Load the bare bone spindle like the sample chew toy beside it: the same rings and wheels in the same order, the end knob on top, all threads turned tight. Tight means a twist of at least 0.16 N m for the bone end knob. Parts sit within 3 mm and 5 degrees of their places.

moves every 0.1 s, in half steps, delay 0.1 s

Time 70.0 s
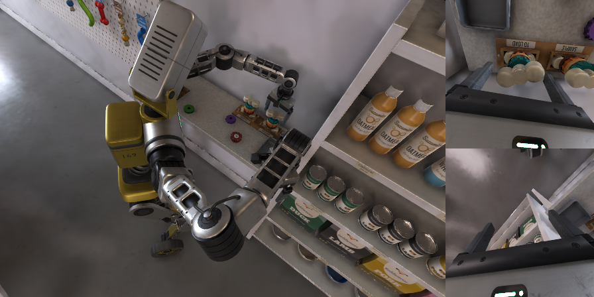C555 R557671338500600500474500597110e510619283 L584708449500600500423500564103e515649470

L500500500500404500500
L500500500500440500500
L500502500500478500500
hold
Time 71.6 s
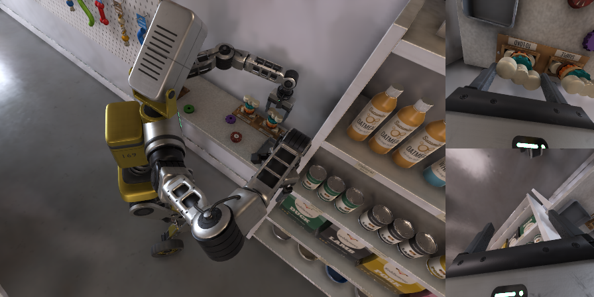C555 R557671338500600500474500597110e510619283 L584708449500600500427500568085e515649470

L500500500500604500500
L500500500500604500500
L500500500500604500500
L500500500500602500500e500502500
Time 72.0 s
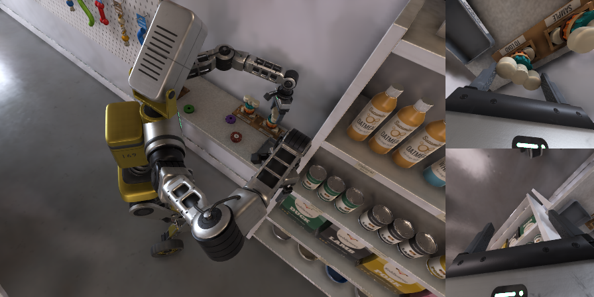C555 R557671338500600500474500597110e510619283 L584708449500600500496500600085e515651471

L500500500500602500500
L502500499500604500500
L500500500500604500500e501504502
L499500498500604500500
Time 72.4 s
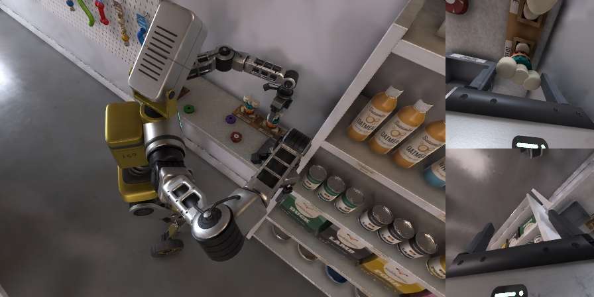C555 R557671338500600500474500597110e510619283 L584708449500600500568500574085e515652471

L499500498500604500500
L500500500500596500500e500500500
L500500500498560501500
L500500500500522500518
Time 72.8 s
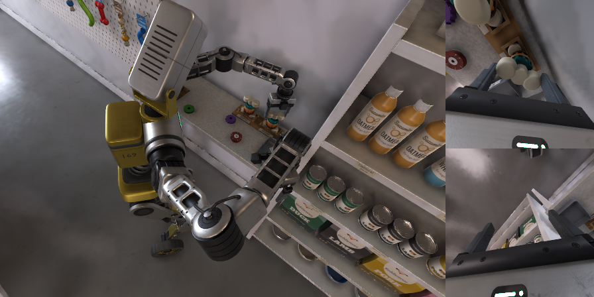C555 R557671338500600500474500597110e510619283 L584708449500600500600500506085e515652471

L499500498500504500500
hold
hold
L500500500500492500500
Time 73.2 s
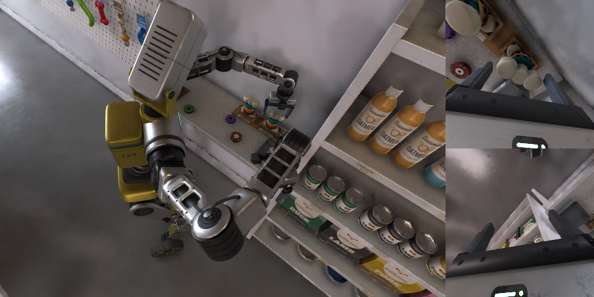C555 R557671338500600500474500597110e510619283 L584708449500600500600500496103e515652471

L500500500500456500500
L500500500500418500500
L501500502500400500500e501494497
L501500502500396500500
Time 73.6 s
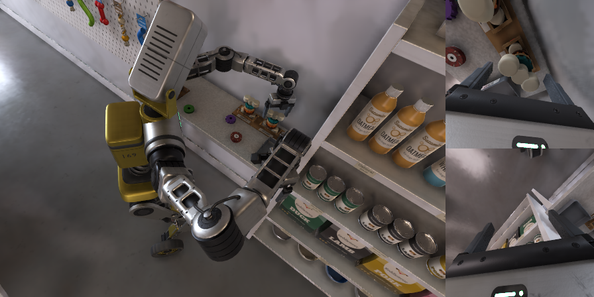C555 R557671338500600500474500597110e510619283 L584708449500600500596500528103e515652471

L500500500500396500500
L499500498500398500500
L500500500500398500500e499492498
L500500500500396500500
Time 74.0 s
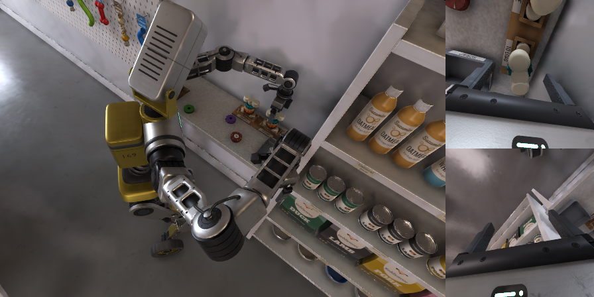C555 R557671338500600500474500597110e510619283 L584708449500600500548500588103e515652471

L500500500500396500500
L500500500500396500500e499494498
L500500500500396500500
L500498500499398498500
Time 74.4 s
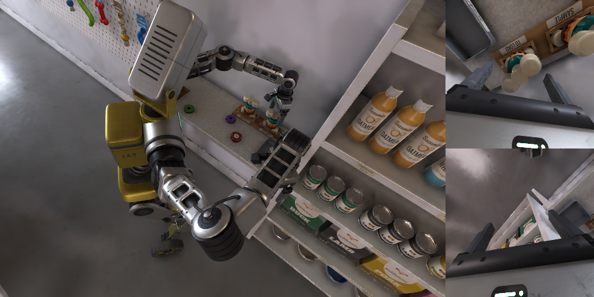C555 R557671338500600500474500597110e510619283 L584709449500600500472500596103e515650471

L500500500500398500500e498488497
L500500500500396500500
L500500500500396500500
L500500500500404500500
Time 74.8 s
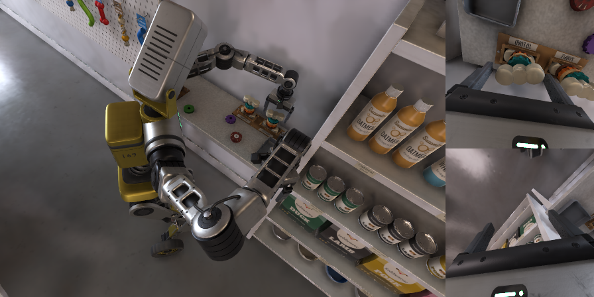C555 R557671338500600500474500597110e510619283 L584708449500600500412500548103e515648470

L500500500500440500500
hold
hold
L500500500500500500500
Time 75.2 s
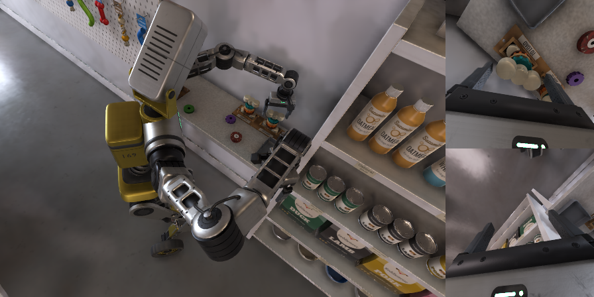C555 R557671338500600500474500597110e510619283 L584708448500600500400500504103e515648470

hold
hold
L500500500500500500478
hold
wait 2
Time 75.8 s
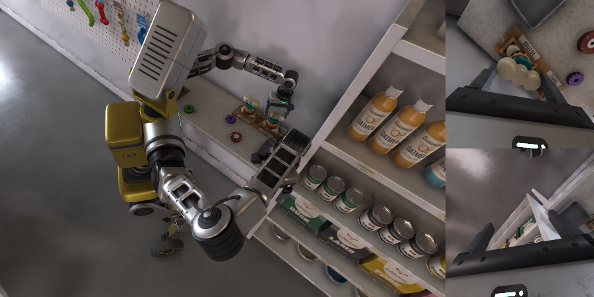C555 R557671338500600500474500597110e510619283 L584708449500600500400500504085e515648470

L500500500500508500500
L500500500500544500494
L500500500500582500500e498500501
L500500500500600500500
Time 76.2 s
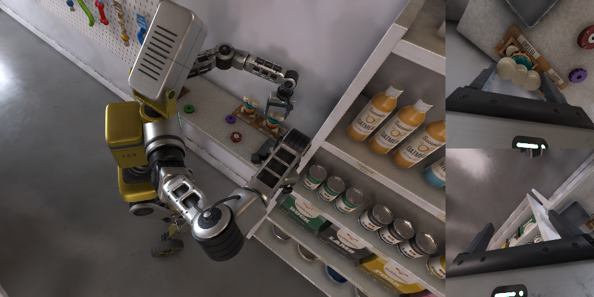C555 R557671338500600500474500597110e510619283 L584708449500600500402500518085e515649470

L500500500500604500500
L500500500500604500500
L500500500500602500500e501504502
L500500500500602500500
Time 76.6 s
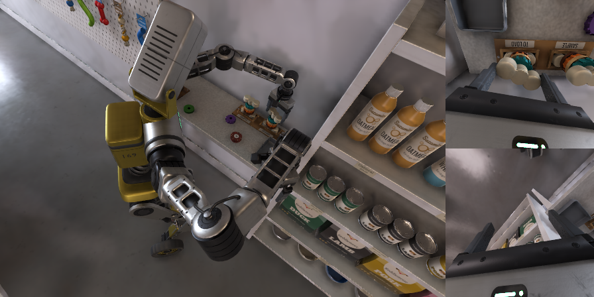C555 R557671338500600500474500597110e510619283 L584708449500600500442500581085e515650471

L500500500500604500500e501504502
L502500499500604500500
L502500499500604500500e502504499
L502500499500604500500
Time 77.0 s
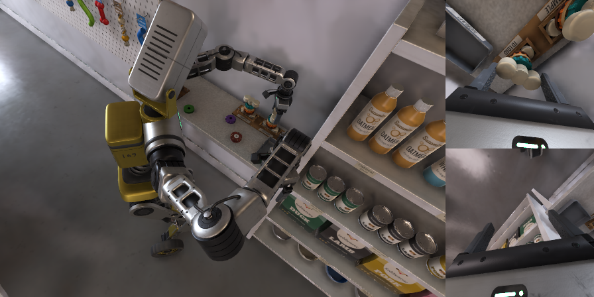C555 R557671338500600500474500597110e510619283 L584709449500600500516500599085e515651471

L500500500500604500500
L500500500500602500500e500500500
L500500500500602500500
L499500498500604500500
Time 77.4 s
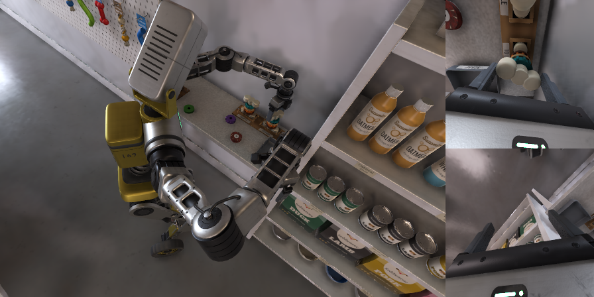C555 R557671338500600500474500597110e510619283 L584709449500600500581500559085e515652471

L500500500500596500500
L500500500500560500500
L500500500500522500518
hold
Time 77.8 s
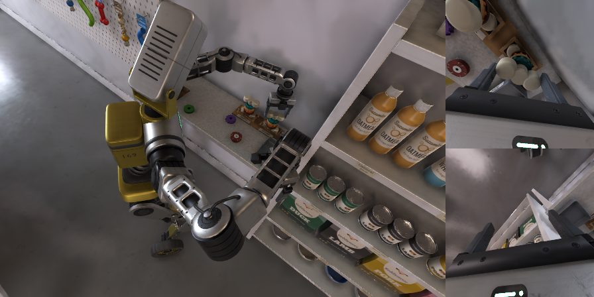C555 R557671338500600500474500597110e510619283 L584709449500600500600500499085e515653472

hold
hold
L500500500500492500500
L500500500500454500500e501490497
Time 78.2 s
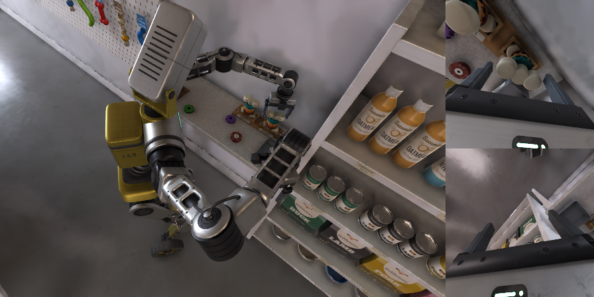C555 R557671338500600500474500597110e510619283 L584709449501600500600499496103e515653472

L500500500500414500500
L500500500500396500500
L499500498498392501500
L500500500498392501500e502494496
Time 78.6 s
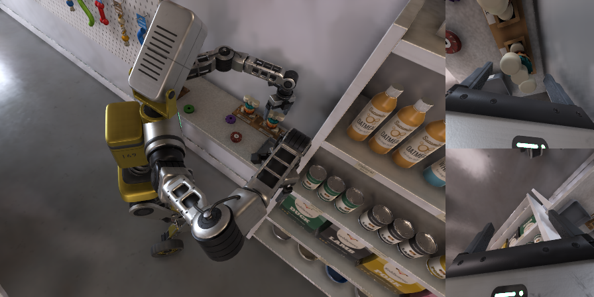C555 R557671338500600500474500597110e510619283 L584709449500600500588500548103e515652471

L500500500500394500500
L500500500500394500500
L500500500500392500500e499492498
L500500500500392500500
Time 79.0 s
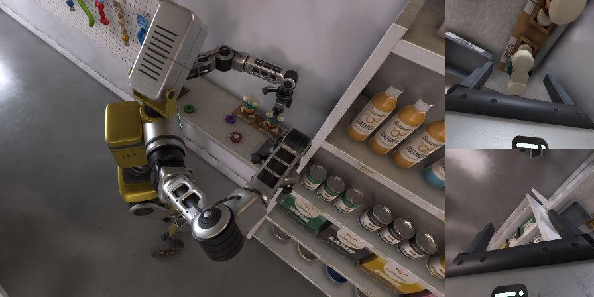C555 R557671338500600500474500597110e510619283 L584709448500600500525500597103e515651471

L500500500500392500500
L500500500500392500500e499494498
L500500500500392500500
L500500500500392500500
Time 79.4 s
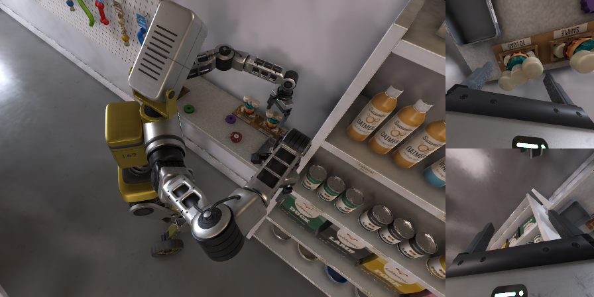C555 R557671338500600500474500597110e510619283 L584709449500600500446500584103e515650471

L500500500500400500500e498490497
L500500500500438500500
hold
hold
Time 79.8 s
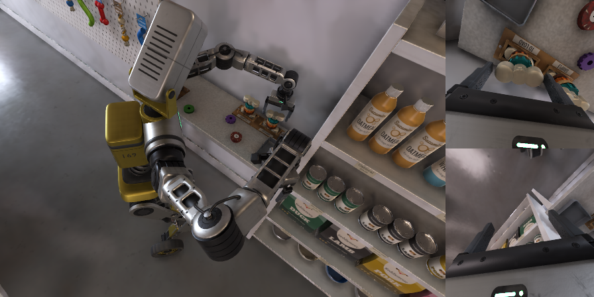C555 R557671338500600500474500597110e510619283 L584709448500600500406500533103e515648470

L500500500500500500500
hold
hold
L500500500500500500480
hold
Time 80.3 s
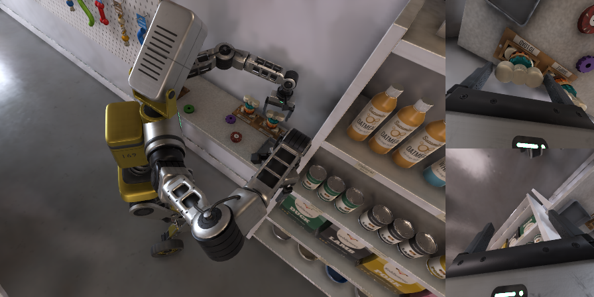C555 R557671338500600500474500597110e510619283 L584709448500600500405500531103e515648470

hold
hold
L498500501500502500500
L498500501500512500494
L500500500500524500500
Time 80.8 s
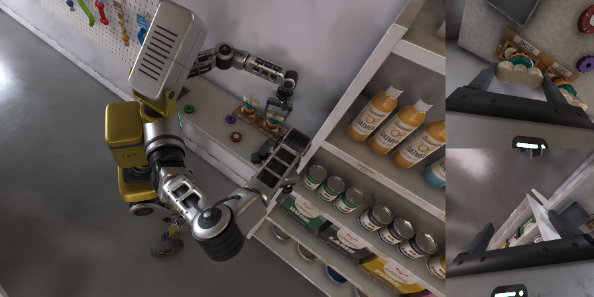C555 R557671338500600500474500597110e510619283 L584709448500600500406500533088e515648470

L500500500500540500500
L500500500500552500500
L500500500500556500500
L500500500500552500500
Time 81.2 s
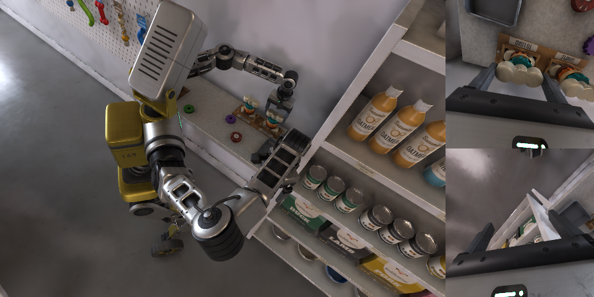C555 R557671338500600500474500597110e510619283 L584709448500600500420500560087e515649470

L500500500500534500500
hold
L500500500500510500500
hold
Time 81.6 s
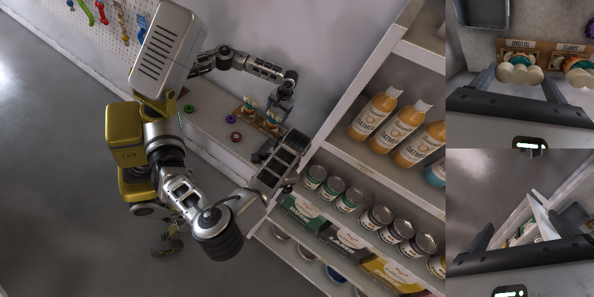C555 R557671338500600500474500597110e510619283 L584709449500600500431500572087e515650471

hold
L499500498500506500516
hold
hold
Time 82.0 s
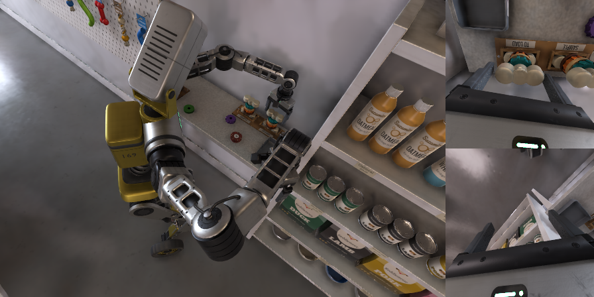C555 R557671338500600500474500597110e510619283 L584709448500600500432500574103e515650470

L499500503
L499498503
L500482500
L499460498
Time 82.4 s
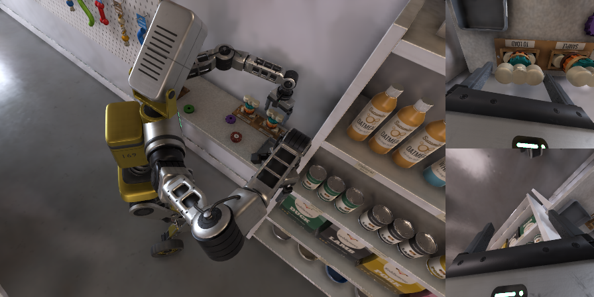C555 R557671338500600500474500597110e510619283 L584708449500600500433500575103e515650471

L494438492e496464493
L486424483e491454494
L471434461
L456454443
